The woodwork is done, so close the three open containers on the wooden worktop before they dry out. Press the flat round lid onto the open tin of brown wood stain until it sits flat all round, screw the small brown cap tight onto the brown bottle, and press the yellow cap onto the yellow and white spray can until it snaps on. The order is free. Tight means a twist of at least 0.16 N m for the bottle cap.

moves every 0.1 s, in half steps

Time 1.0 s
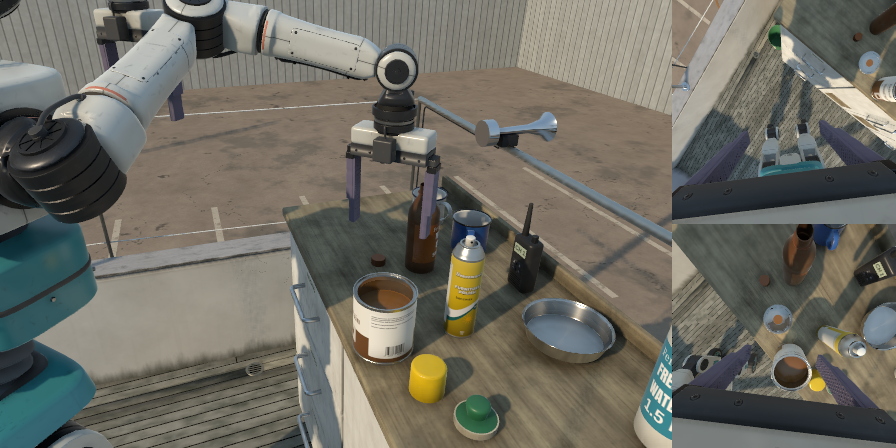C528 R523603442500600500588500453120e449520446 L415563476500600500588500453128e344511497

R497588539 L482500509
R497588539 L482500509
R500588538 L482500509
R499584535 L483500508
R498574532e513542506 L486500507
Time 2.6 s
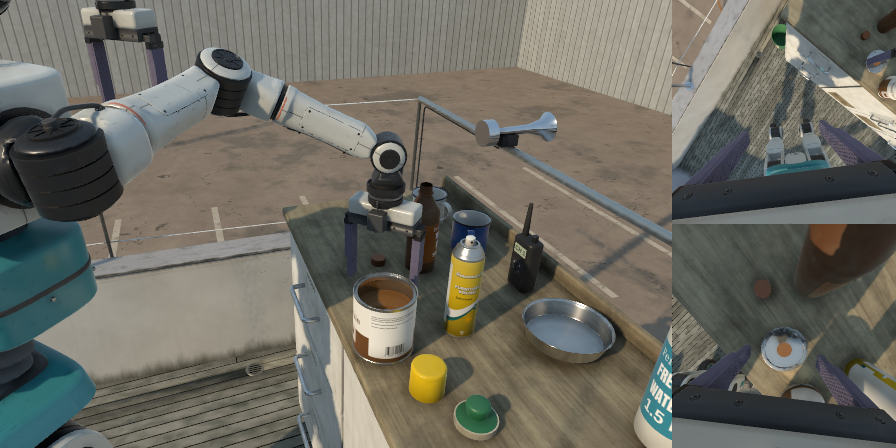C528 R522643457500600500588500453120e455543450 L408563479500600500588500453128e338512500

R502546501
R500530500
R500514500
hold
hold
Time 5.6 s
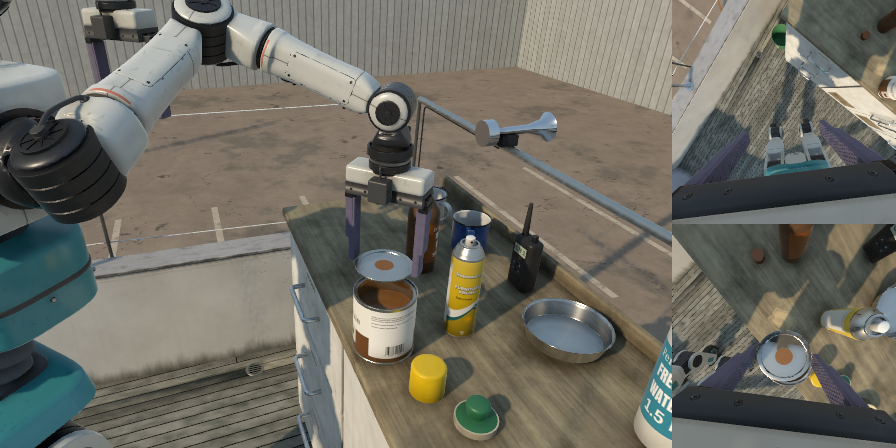C528 R520614429500600500588500453103e452522446 L408563479500600500588500453128e338512500

R502510477
R503520460
R503526466498500499500
R500528480e512504497
R500520491e510502498
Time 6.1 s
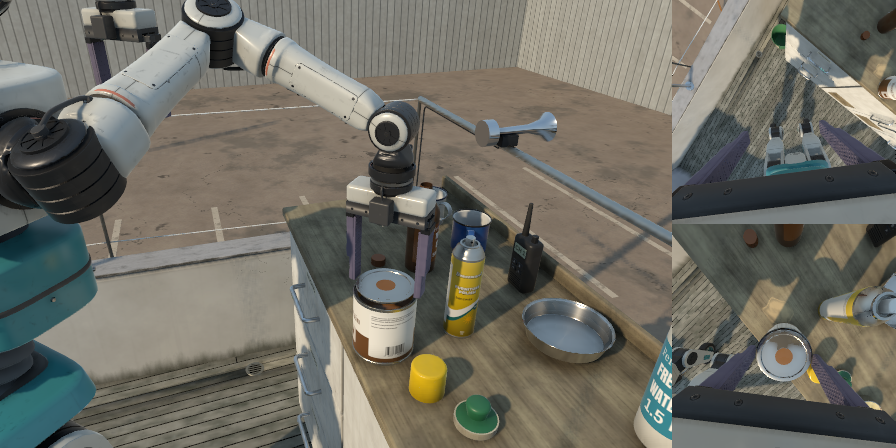C528 R521620422500600500588500453103e455523445 L408563479500600500588500453128e338512500

R500512496500500500511e504504500
hold
R500502500
hold
hold
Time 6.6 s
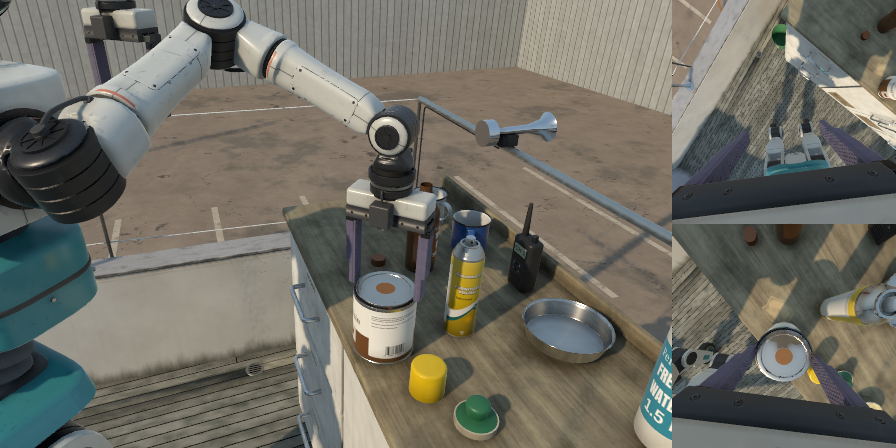C528 R521621422500600500588500453103e456523445 L408563479500600500588500453128e338512500

hold
hold
hold
R500498500
R500490500
R499484497
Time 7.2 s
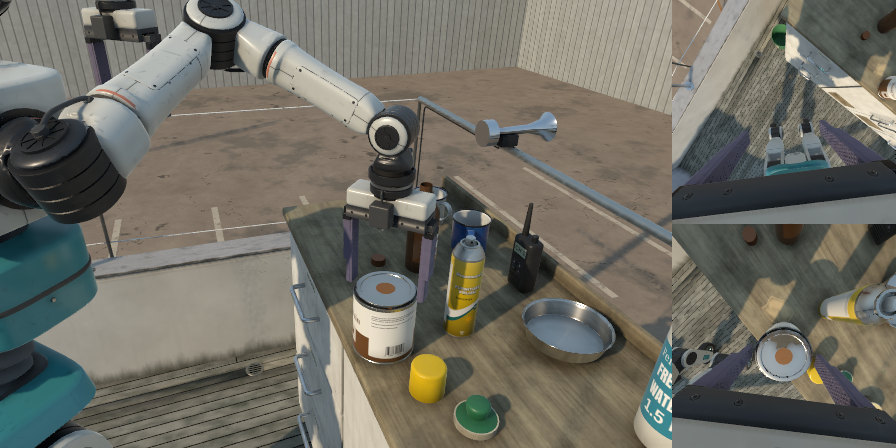C528 R521621422500600499588500453114e456523445 L408563479500600500588500453128e338512500

R499488497
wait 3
R500500500500500500460
R500500500500500500460
R500500500500500500460
hold
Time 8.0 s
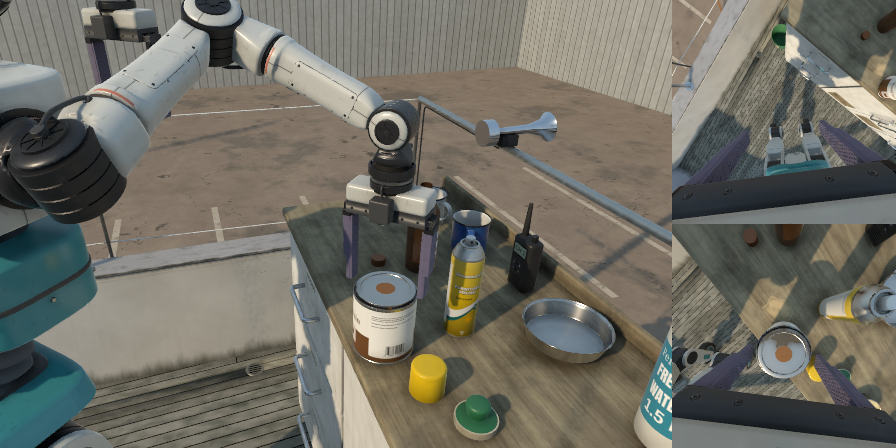C528 R521619422500600499588500453104e455522445 L408563479500600500588500453128e338512500

R500500500500500500460
hold
hold
hold
hold
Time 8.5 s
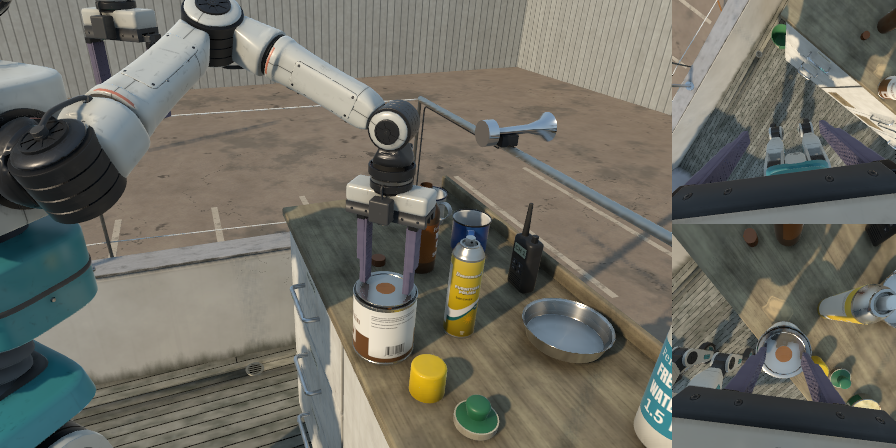C528 R521619422500600499588500453064e455522445 L408563479500600500588500453128e338512500

R500506500
R500512500
R500514500
R500514500
R500518500
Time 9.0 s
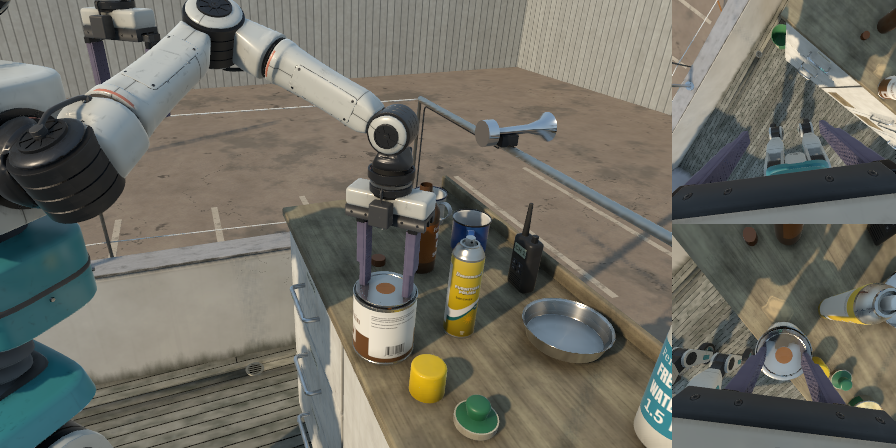C528 R521620422500600500588500453064e456523445 L407562479500600500588500453128e338512500

R500524500
R500530500
R500536500
R500538500
R500540500
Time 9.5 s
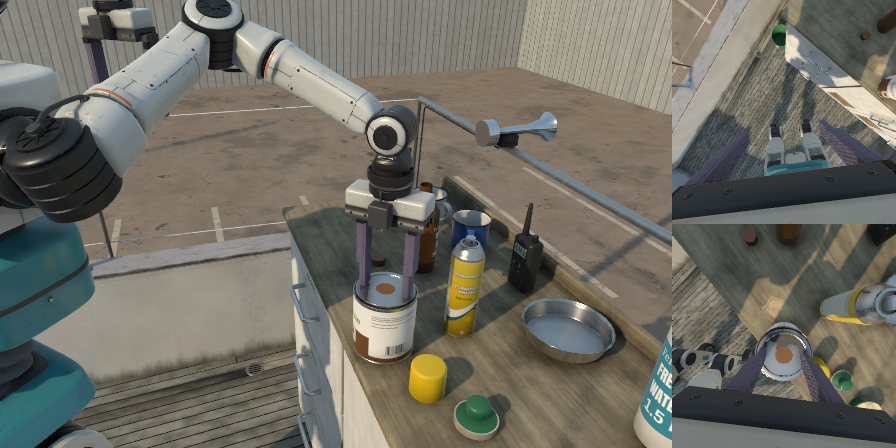C528 R521621422501600500588500453064e456524445 L407562479501600500588500453128e338512500

R500542500
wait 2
R504498500
R504488497499498502512
R513462482500490500500
R518438462501480498500
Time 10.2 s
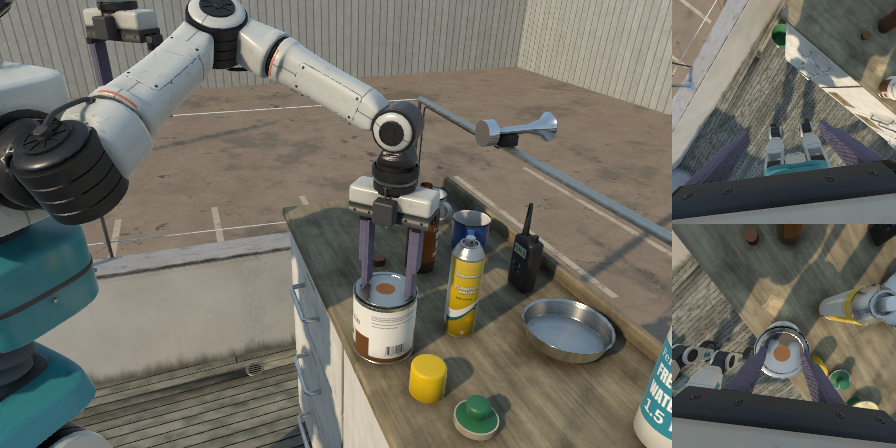C528 R522617420499600499590501456064e457522444 L408563479500600500588500453128e338513500

R530446450501472498500
R534472445500468500500
R535494444499466502500
R533508443500468500500e552490465
R533530449500472500500e550500468
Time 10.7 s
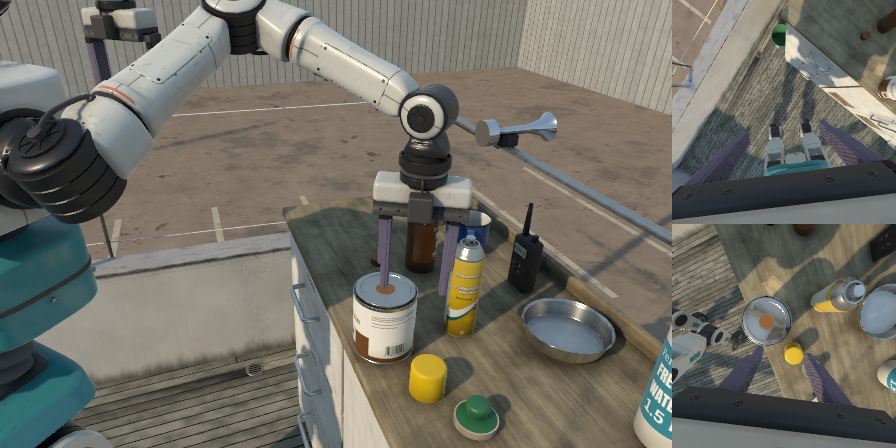C528 R530610405499600500599501484076e467516435 L408562479500600500588500453128e338512500

R527550455498474499500
R521564465498478499500
R515566472500484500500
R511554481501490498500
R509538486501494498500
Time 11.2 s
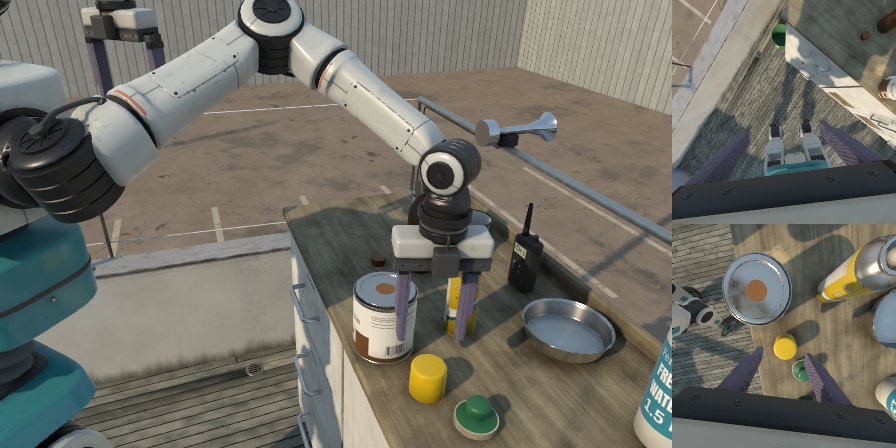C528 R535626396499600500600501502076e479523430 L408562479500600500588500453128e338512500

R503518493
hold
hold
R499516502
R499536502
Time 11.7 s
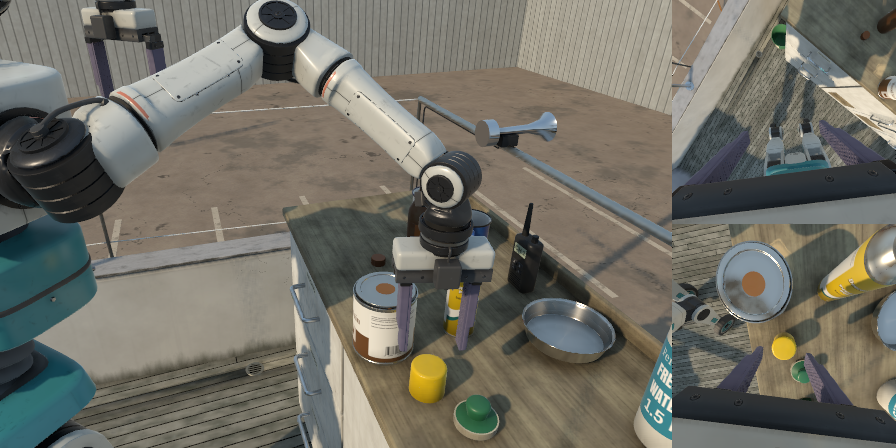C528 R536628395500600500600500503076e480524429 L408562479500600500588500453128e338512500

R500552500
R502560501
R500556500
R500548500
R500532500
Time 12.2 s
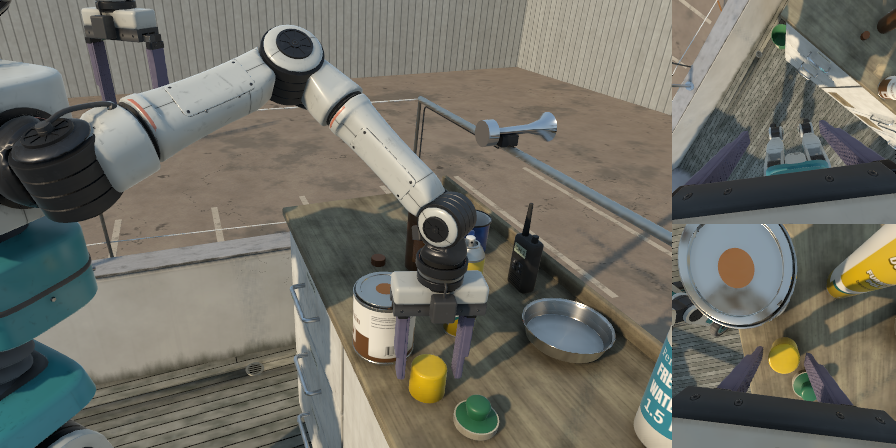C528 R536642395499600500600501503076e484533428 L408563479500600500588500453128e338512500

R500518500e504504495
R499508502
hold
hold
R500500500499498497475
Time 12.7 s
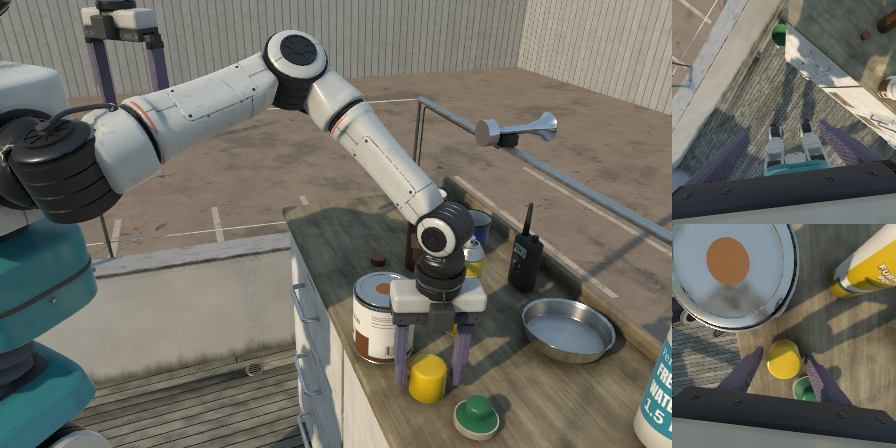C528 R536646396499600500600501503076e485534428 L408563479500600500588500453128e338512500

hold
R500500500500500500500
hold
hold
hold
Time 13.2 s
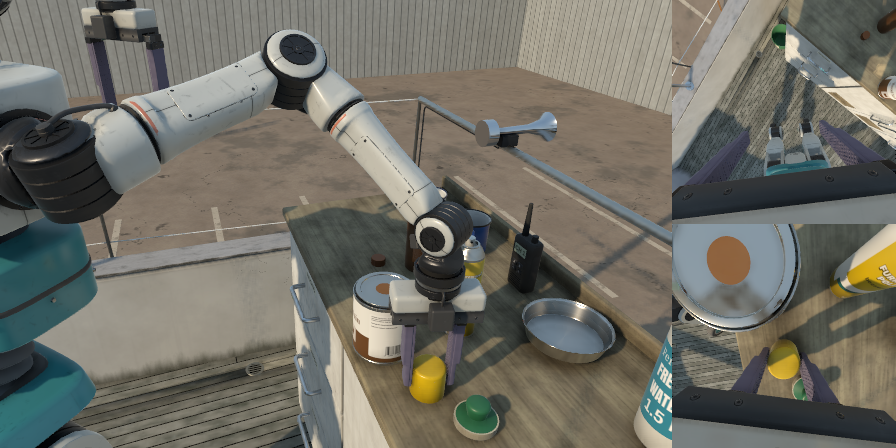C528 R536646396500600500600500504054e485534428 L408563479500600500588500453128e338512500

R500490500
R500472500500500500497
R502446505500500500497
R505418513500500500497
R507400519500500500497
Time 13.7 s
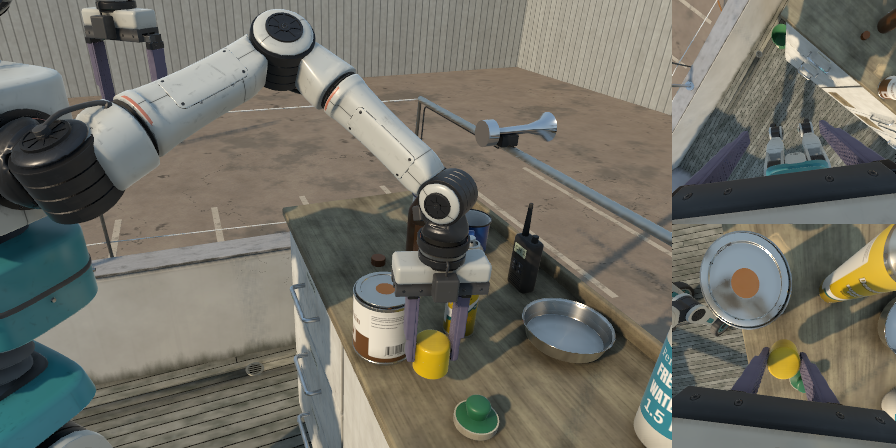C528 R537632397501600500600499504054e481527429 L408563479500600500588500453128e338512500

R506394520499500502497
R508394521
R508396521
R510398522e476456495
R511400525
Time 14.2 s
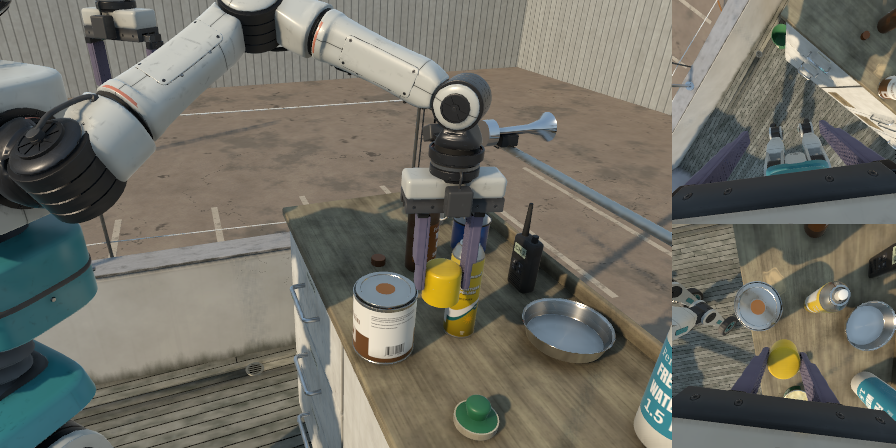C528 R539603403500600499600500504054e473515431 L408562479500600500588500453128e338512500

R513414535
R518438550
R527462570
R534486589
R535502591
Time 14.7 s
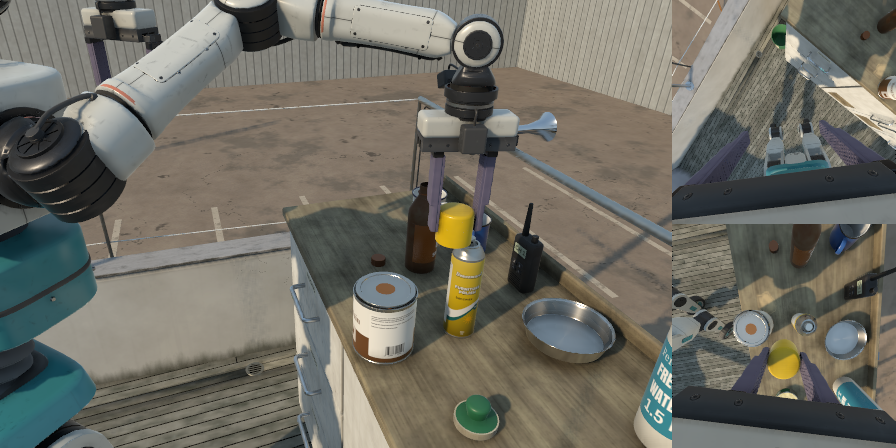C528 R545591419500600499600500504054e472515431 L408563479500600500588500453128e338512500

R532512583
R525514569
R518512550
R512508530
R506504511
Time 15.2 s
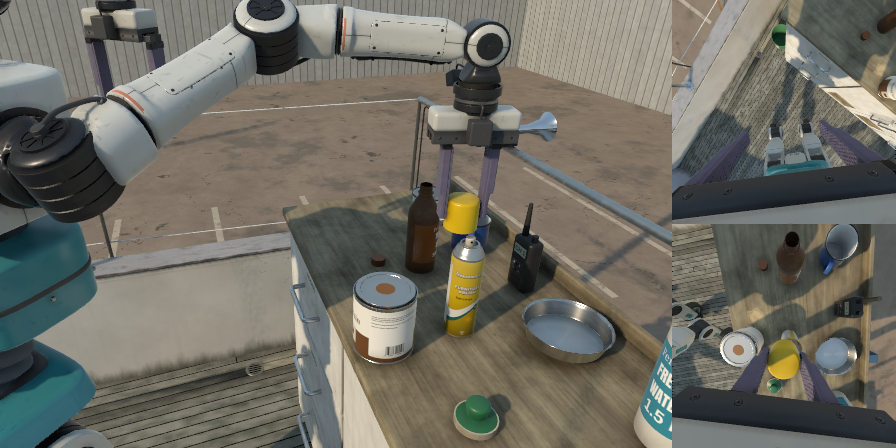C528 R552594435499600499600501504054e477523431 L408563479500600500588500453128e338512500

hold
hold
R517506492503500499500
R531516486
R524532487503500499500
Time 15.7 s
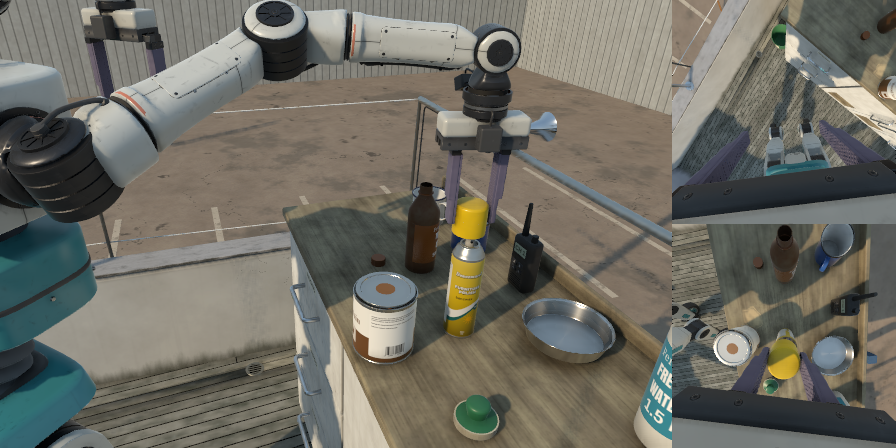C528 R555595433500600500600500504054e480524429 L408563479500600500588500453128e338512500

R511542494
R503540499
R500534500500500500506e502510501
R500524500
R502510501500500500513
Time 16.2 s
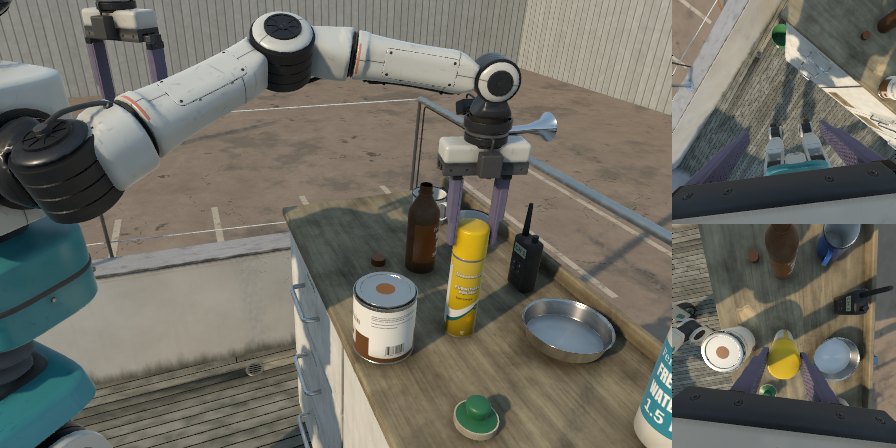C528 R556605433500600501600500504055e482528429 L408563479500600500588500453128e338512500

R500502500
hold
hold
R500498500
R500478500
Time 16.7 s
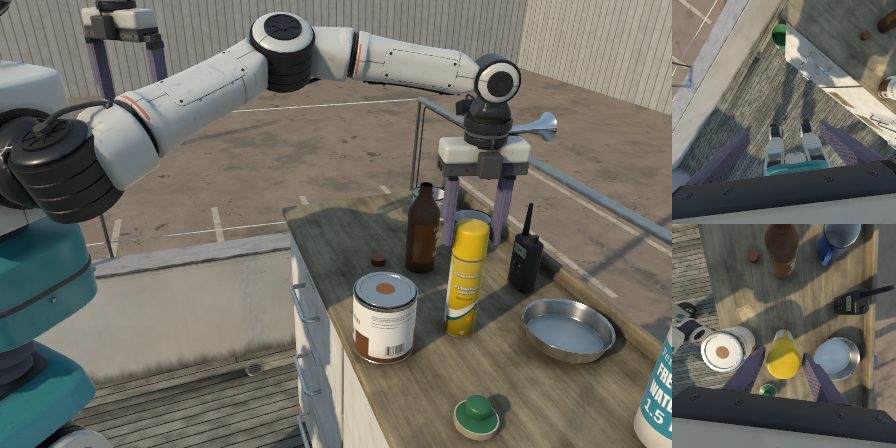C528 R556604433500600501600500504068e482528429 L408563479500600500588500453128e338512500

R500458500
R500454500
R498462499
R500476500
hold
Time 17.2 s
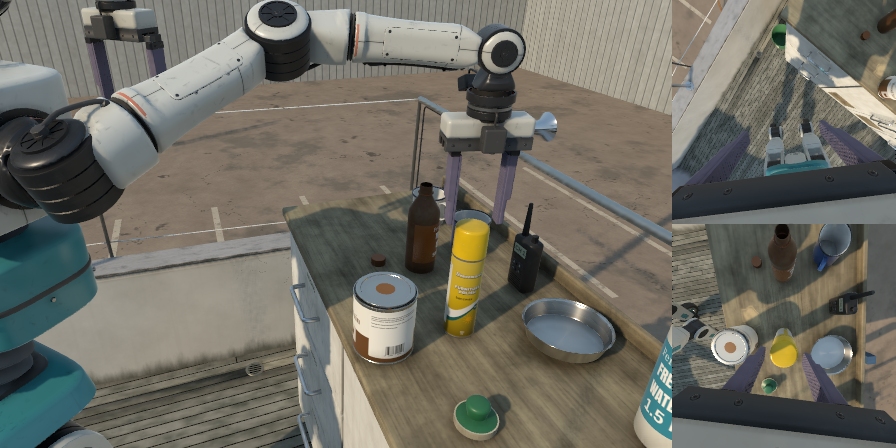C528 R556595433500600501600500504068e481524428 L408563479500600500588500453128e338512500

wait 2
R500500500500500500460
R500500500500500500460
R500500500500500500460
R500500500500500500460
R500500500500500500480
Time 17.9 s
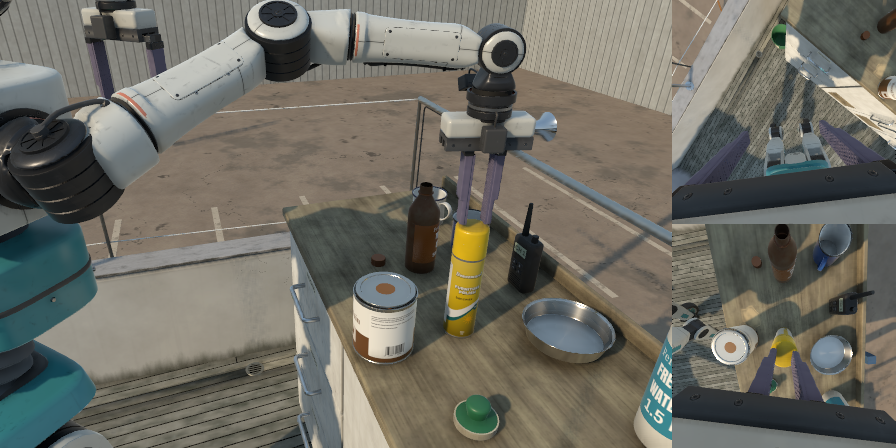C528 R556595433500600501600500504028e481524428 L408563479500600500588500453128e338512500

R500502500
R500506500
R500512500
R500514500
R500514500
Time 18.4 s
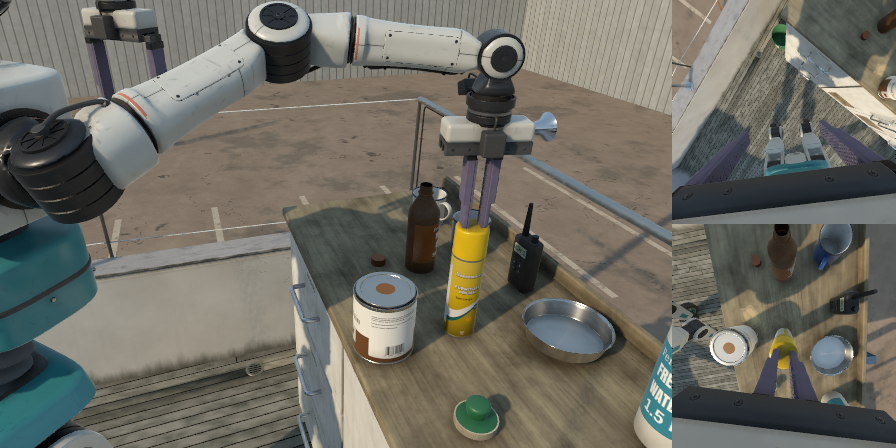C528 R556597432500600501600500504019e481525428 L408563479500600500588500453128e338512500

R500516500
R500522500
R502528501
R502532501
R502534501
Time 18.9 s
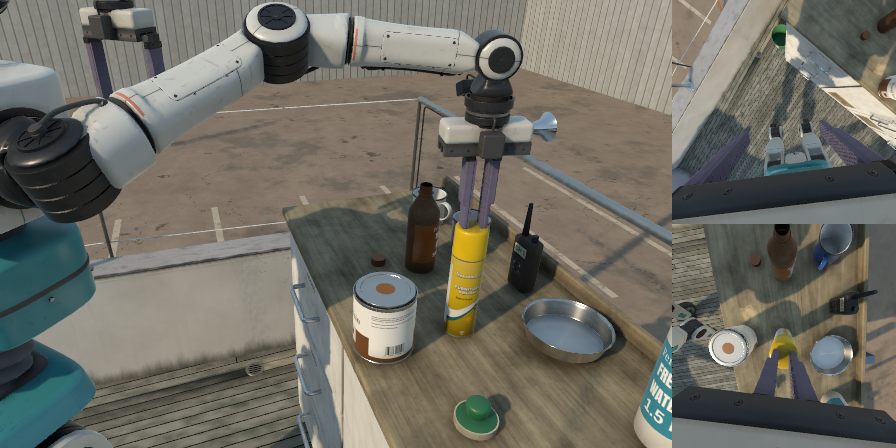C528 R556597433501600501600499504019e481525428 L407562479500600500588500453128e338512500

R500536500
R500538500
hold
hold
R504496502
R500484509503500504540
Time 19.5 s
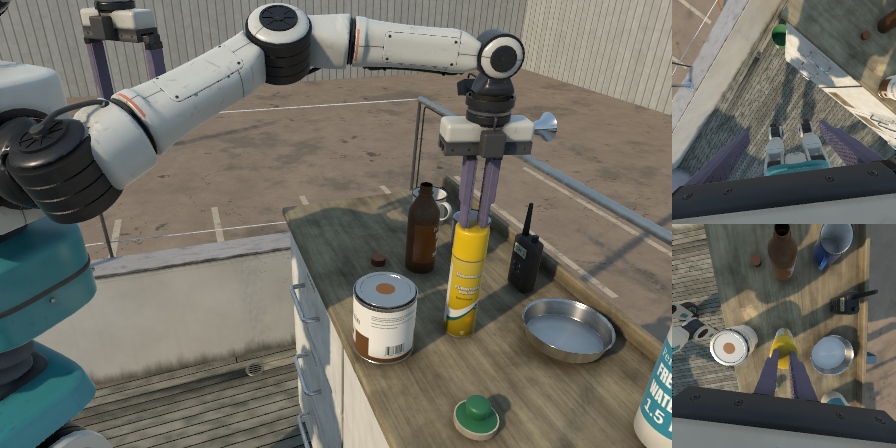C528 R557596433500600501600500504019e482525428 L408563479500600500588500453128e338513500

R493468539513496501540
R480454570522492504540
R479462592530490507540
R481484597532490506540
R481498597532490506540
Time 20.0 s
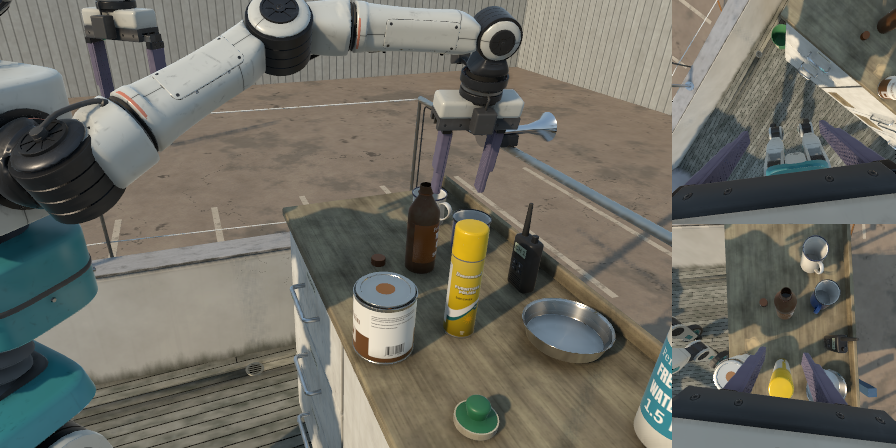C528 R552589454495597524599502512077e481522426 L408562479500600500588500453128e338512500

R478506594531490505523
R482528582529492505500
R486548573525492503500
R488562558521494503500
R490562546517496501500
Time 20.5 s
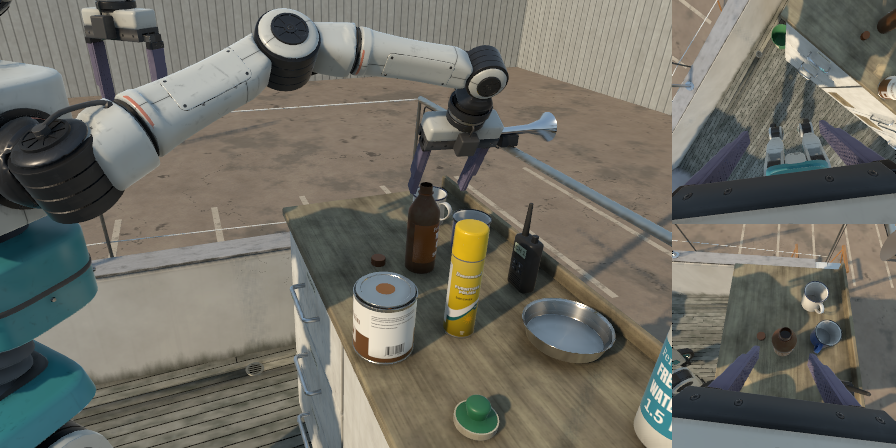C528 R548600474489589545598502520090e483527427 L408563479500600500588500453128e338512500

R492550532511498501500
R494536522507498499500
R499518513504498500500
hold
hold
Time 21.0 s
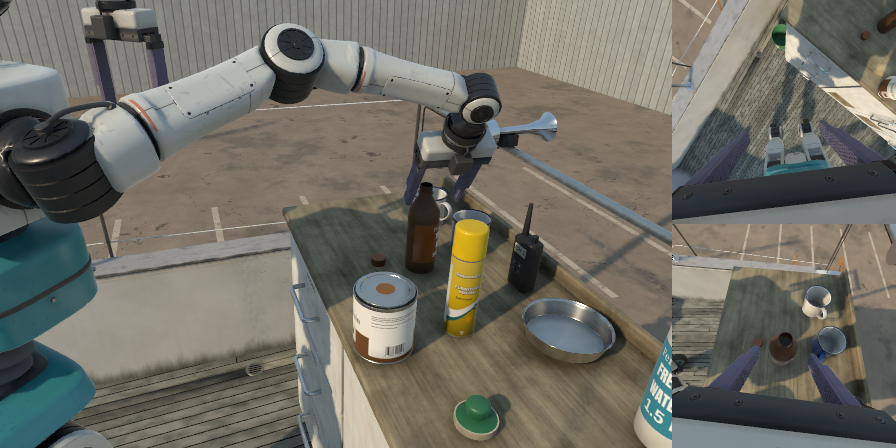C528 R548606478488587549598501521090e484532428 L408563479500600500588500453128e338512500

hold
R497516507
R495534515
R493550523501500498500
R494556528
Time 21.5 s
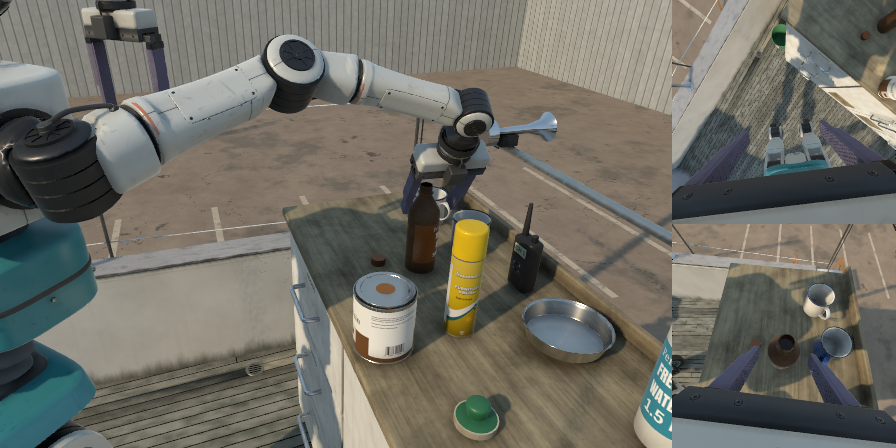C528 R546614482489586549598500521090e484535430 L408563479500600500588500453128e338512500

R494554526
R495544520e498540510
R496530514e490532511
R498518510e493520506
R500508504e495510502
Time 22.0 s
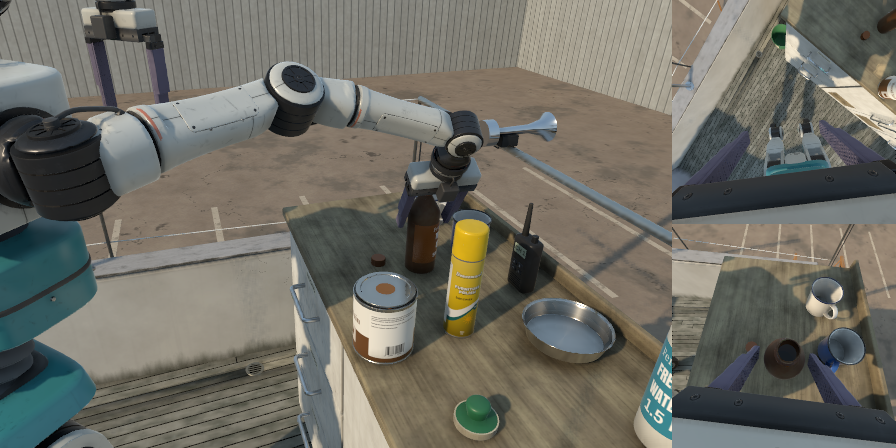C528 R545623486489587549598500521090e483545432 L408563479500600500588500453128e338512500

hold
hold
R500500500500500500470
hold
hold
hold
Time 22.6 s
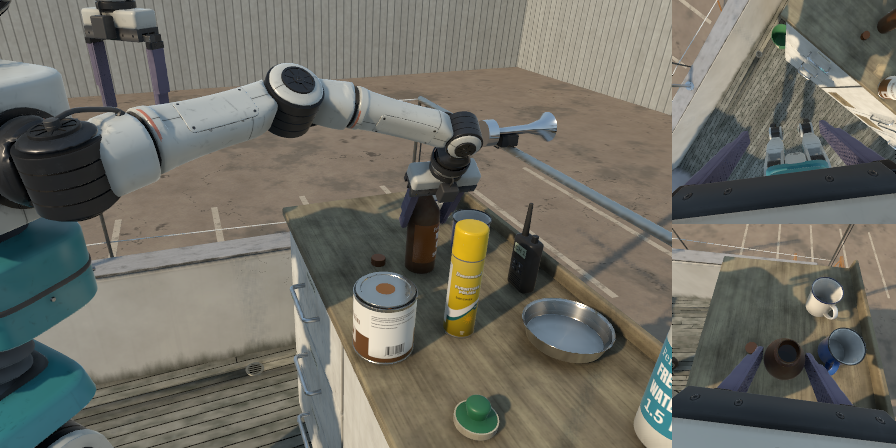C528 R545623487489586549598500521075e483545432 L408563479500600500588500453128e338512500

hold
hold
R500498500500500500494
R500488500
R496474503
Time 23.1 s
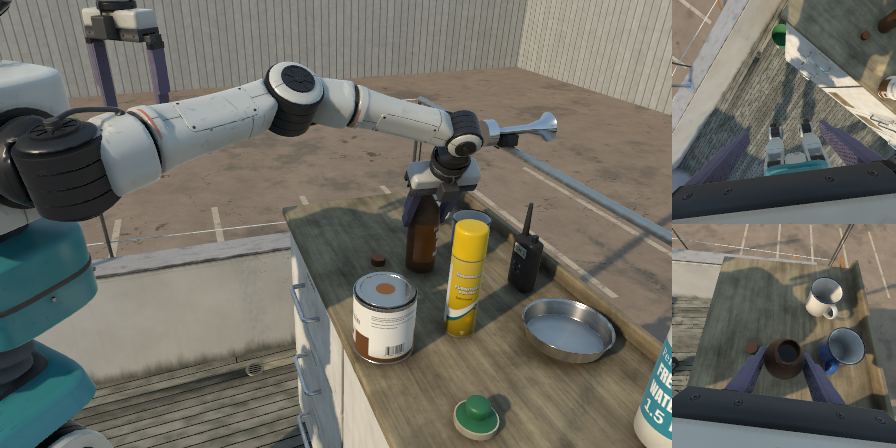C528 R545622486489587549598500521065e483545432 L408563479500600500588500453128e338512500

R474460514501496498500
R450454523498490499500
R434460529498486499500
R428472531500484500500
R425484533500484500500
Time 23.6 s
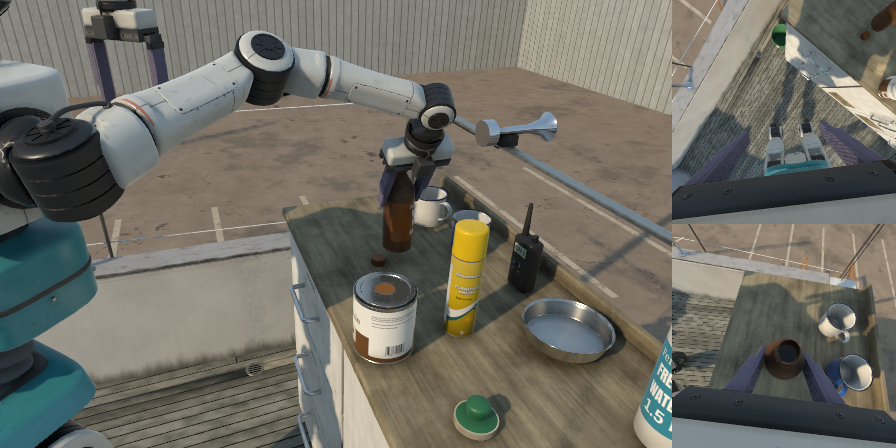C528 R530613494485587547595499531065e472535440 L408563479500600500588500453128e338512500

R421490536499484502500
R420494535499484502500
R422498534500484500500
R423504533502486501500
R425510533502486501500
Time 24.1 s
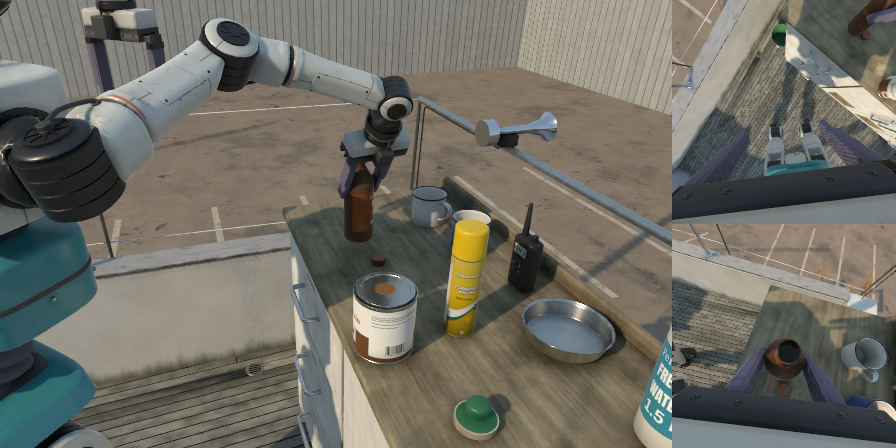C528 R509614504478587545590500544065e459532447 L408563479500600500588500453128e338512500

R428518532500484500500
R431526530500486500500
R448534522501490503500e481512509
R470536512501494503500e498514504
R489528506
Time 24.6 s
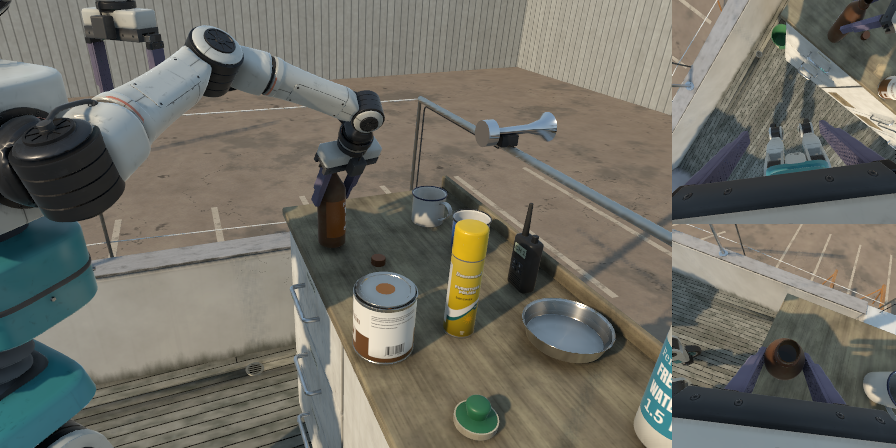C528 R496622510473587542585500553065e452535450 L408563479500600500588500453128e338512500

R497516501
hold
hold
hold
R500502500500500500526
